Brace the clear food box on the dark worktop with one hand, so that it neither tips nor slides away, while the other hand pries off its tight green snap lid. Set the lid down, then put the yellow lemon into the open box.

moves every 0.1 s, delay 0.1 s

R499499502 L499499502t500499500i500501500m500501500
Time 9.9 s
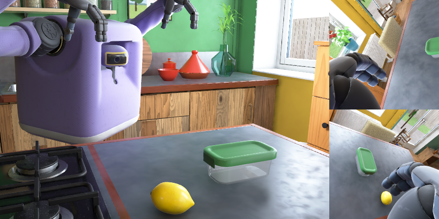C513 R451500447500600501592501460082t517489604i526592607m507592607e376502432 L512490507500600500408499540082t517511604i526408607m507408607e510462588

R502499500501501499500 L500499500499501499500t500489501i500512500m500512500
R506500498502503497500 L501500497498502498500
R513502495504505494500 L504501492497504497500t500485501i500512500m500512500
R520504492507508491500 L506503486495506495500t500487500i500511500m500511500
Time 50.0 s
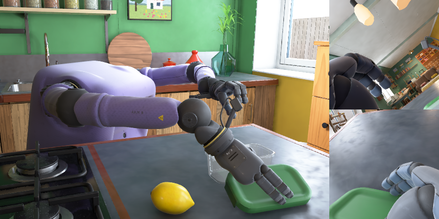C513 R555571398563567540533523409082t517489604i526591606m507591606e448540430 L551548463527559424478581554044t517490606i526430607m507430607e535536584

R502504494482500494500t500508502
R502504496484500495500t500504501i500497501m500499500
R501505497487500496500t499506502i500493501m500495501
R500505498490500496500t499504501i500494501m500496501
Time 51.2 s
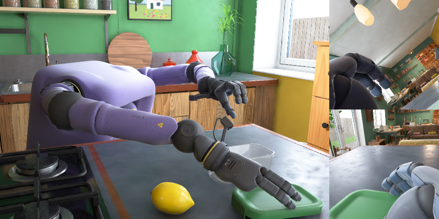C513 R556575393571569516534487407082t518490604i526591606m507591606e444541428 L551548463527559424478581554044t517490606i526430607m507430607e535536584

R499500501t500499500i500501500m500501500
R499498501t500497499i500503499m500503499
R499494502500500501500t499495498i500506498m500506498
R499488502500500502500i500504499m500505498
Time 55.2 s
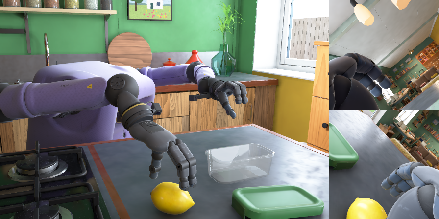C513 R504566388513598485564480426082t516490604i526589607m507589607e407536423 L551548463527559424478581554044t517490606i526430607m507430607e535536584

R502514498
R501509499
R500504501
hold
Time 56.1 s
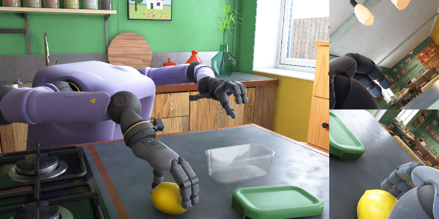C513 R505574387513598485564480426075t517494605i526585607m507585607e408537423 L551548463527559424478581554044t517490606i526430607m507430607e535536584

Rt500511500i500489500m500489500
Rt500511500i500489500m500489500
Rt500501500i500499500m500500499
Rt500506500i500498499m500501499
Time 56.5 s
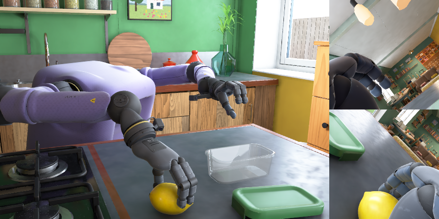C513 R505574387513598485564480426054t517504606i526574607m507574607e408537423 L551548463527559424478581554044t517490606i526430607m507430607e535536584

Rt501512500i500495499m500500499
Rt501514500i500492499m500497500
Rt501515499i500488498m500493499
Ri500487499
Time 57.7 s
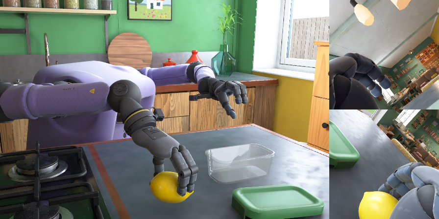C513 R506566387513598484565479426051t516507606i526573607m507573607e408535423 L551548463527559424478581554044t517490606i526430607m507430607e535536584

R510463513500493500500
R516469518500489500500e515485503
R522477523500486500500e516485504
R526486528500483499500e519489503
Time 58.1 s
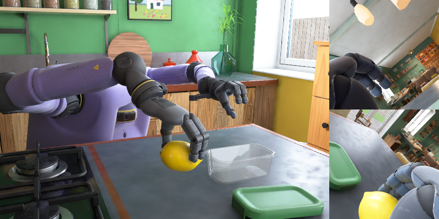C513 R511552393515598486573480435051t516507606i526573607m507573607e412530424 L551547463527559424478581554044t517490606i526430607m507430607e535536584

R529493530499482499500e521492503
R530495531499481499500
R530496532500481500500
R530496531500481500500
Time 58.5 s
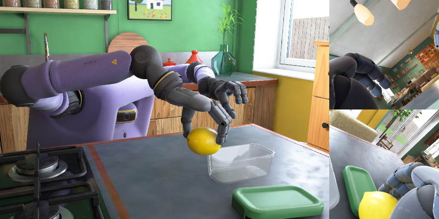C513 R524550405519598491588479458051t516507606i526573607m507573607e419526425 L551548463527559424477581554044t517490606i526430607m507430607e535536584

R530497531500481500500
R529499531500481499500
R528502530500482499500
R525506527499483500500e529504507
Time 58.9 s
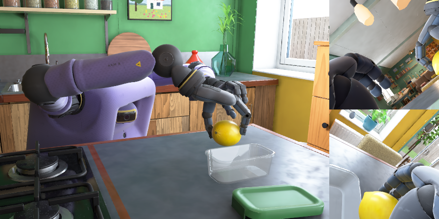C513 R538551418521598497596479484051t516507606i526573607m507573607e430526427 L551548463527559424477581554044t517490606i526430607m507430607e535536584

R521508522499486500500e526504507
R514507515500491500500e518503506
R507504509500495500500t502515499e511504503
hold
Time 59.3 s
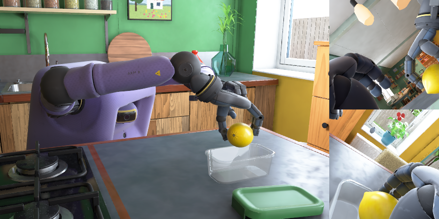C513 R546554426520598500598480501051t516507606i526573607m507573607e440527430 L551548463527559424477581554044t517490606i526430607m507430607e535536584

hold
R499498502
hold
R499500502500501500500
R498504503500502499500
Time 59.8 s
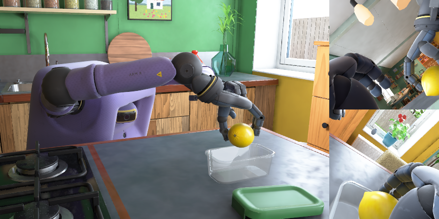C513 R546555426520598500598480502051t517507606i526573607m507573607e440527430 L551548463527559424478581554044t517490606i526430607m507430607e535536584

R496508504500503499500
R496512504500505500500
R497515504
R498516503500502500500
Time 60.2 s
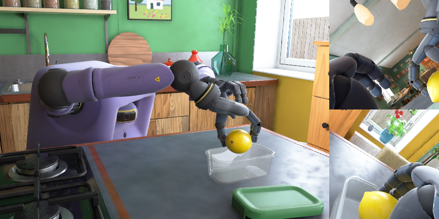C513 R545560427521598499598479497051t517507606i526573607m507573607e438528429 L551548463527559424478581554044t517490606i526430607m507430607e535536584

R498517502
R498516501500501500500
R499516501
R499514502
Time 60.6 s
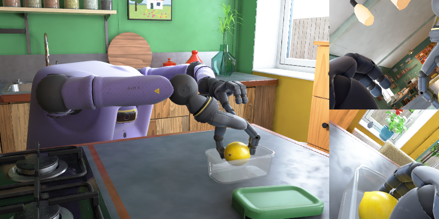C513 R545567427521598499598479495051t517507606i526573607m507573607e437531428 L551548463527559424478581554044t517490606i526430607m507430607e535536584

R499511502e505501501
R499508502e505501501
R500504502499500500500
R499504502
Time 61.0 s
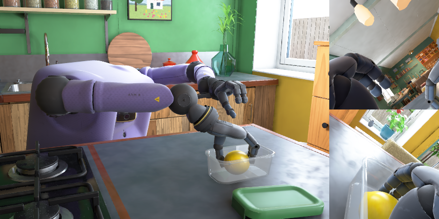C513 R545573428521598499598479495051t517507606i526573607m507573607e437532427 L551548463527559424478581554044t517490606i526430607m507430607e535535584

R499501502
hold
hold
hold
Rt500508500i500495500m500497500
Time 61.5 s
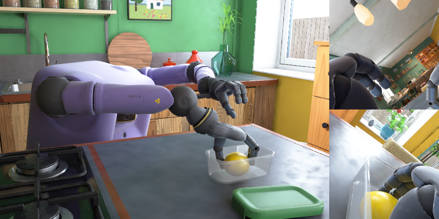C513 R545573428521598499598479495051t517507606i526573607m507573607e437533427 L551548463527559424478581554044t517490606i526430607m507430607e535536584

Rt500499500i500501500m500501500
Rt500498500i500502500m500502500
Rt500496500i500504500m500504500
Rt500496500i500504500m500504500
hold
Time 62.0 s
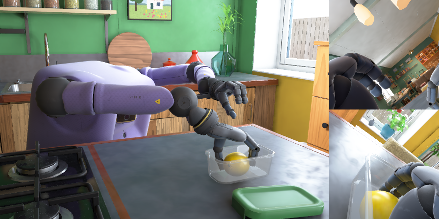C513 R545574428521598499598479495057t517504606i526576607m507576607e437533427 L551548463527559424477581554044t517490606i526430607m507430607e535536584

Ri500503500m500503500
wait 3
R500496501
R499493501
R499488502
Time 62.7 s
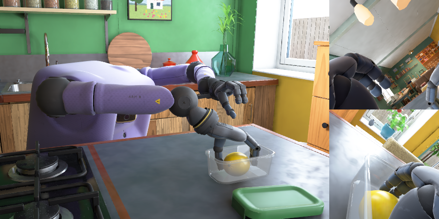C513 R545573427521598499598479495063t517501606i526580607m507580607e438533427 L551548463527559424478581554044t517490606i526430607m507430607e535536584

R499482502
R499477502
R499475502
R498471502
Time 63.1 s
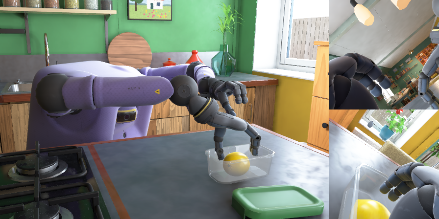C513 R545566428521598499598479495063t517501606i526580607m507580607e437531428 L551548463527559424478581554044t517490606i526430607m507430607e535536584

R496467503e502487505
R492462505
R488460507
R487464507
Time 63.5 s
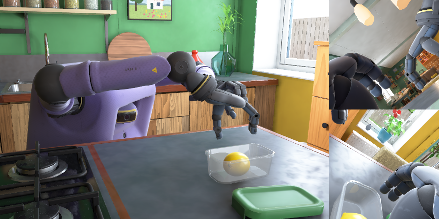C513 R543552428521598499598479495063t517501606i526580607m507580607e437526429 L551548463527559424477581554044t517490606i526430607m507430607e535536584

R489474506
R493484505
hold
hold
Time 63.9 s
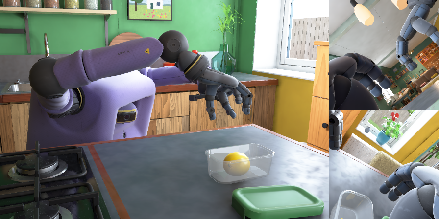C513 R539543430521598499598479495063t517501606i526580607m507580607e434522430 L551548463527559424478581554044t517490606i526430607m507430607e535536584

hold
hold
hold
hold
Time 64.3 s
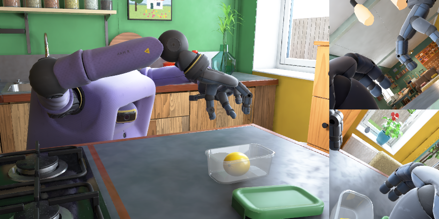C513 R539543430521598499598479495063t517501606i526580607m507580607e434522430 L551548463527559424478581554044t517490606i526430607m507430607e535536584

hold
hold
hold
hold
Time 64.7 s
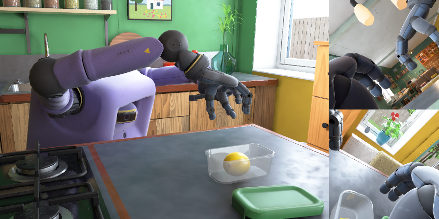C513 R539543430521598499598479495063t517501606i526580607m507580607e434522430 L551548463527559424478581554044t517490606i526430607m507430607e535536584

done
